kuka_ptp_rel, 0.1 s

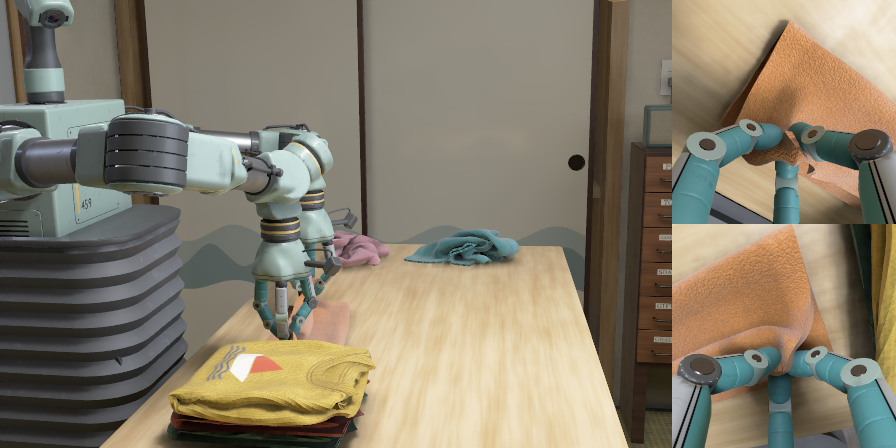R joints 98 30 -107 109 -114 89 9, 464 -121 876, 0 0 -100, -75 -67 0, 4, tips 0 -11 144, 6 6 142, -11 3 144. L joints 82 30 -84 110 -135 115 23, 454 108 881, 0 0 -100, 95 -30 0, 5, tips 0 12 144, 8 -5 143, -9 -3 143. Torso joints 324. Base. Camera 779 -1281 1290, -19 96 -20, 98 19 -3

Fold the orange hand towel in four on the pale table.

R: PTP_REL {A1 0.53, A2 -0.13, A3 0.18, A4 -0.63, A5 0.58, A6 0.42, A7 -0.81}
R: GRIP(7.6)
L: PTP_REL {A1 0.93, A2 -0.23, A3 0.11, A4 -1.18, A5 0.66, A6 0.33, A7 -1.07}
L: GRIP(6.7)
